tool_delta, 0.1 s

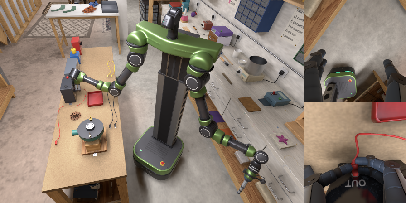R -617 1095 1226, -9 100 -2, 24 1 -97, 6, tips 0 -14 126, 12 8 130, -12 11 130. L 658 1169 445, 1 100 -9, -66 -7 -75, 126, tips 0 75 145, 12 -74 147, -12 -74 147. Base. Camera 1972, 3 70 71, 100 -5 0

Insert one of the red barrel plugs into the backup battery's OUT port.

R500500500500500500516t500492503i500512500m500509500
